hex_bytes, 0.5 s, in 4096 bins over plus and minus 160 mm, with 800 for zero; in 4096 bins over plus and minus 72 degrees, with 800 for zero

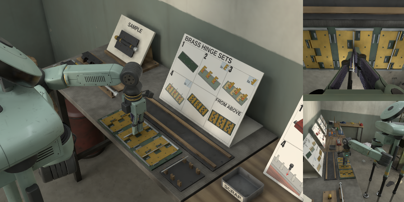R -108 985 1183, 0 100 0, 61 0 -79, 3. Camera 1025, -3 59 81, 100 5 0

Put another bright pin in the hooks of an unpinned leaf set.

80080184C800800800FFF
